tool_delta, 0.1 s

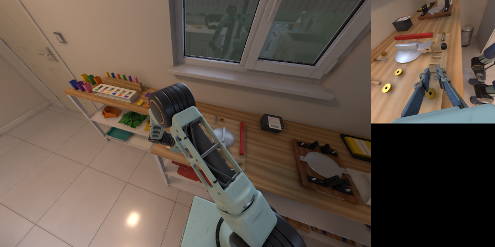R 77 673 381, 81 59 5, 7 0 -100, 21. Base. Camera 730, 0 75 66, 100 0 0

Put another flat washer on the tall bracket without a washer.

R497500501500500500500 B500500500
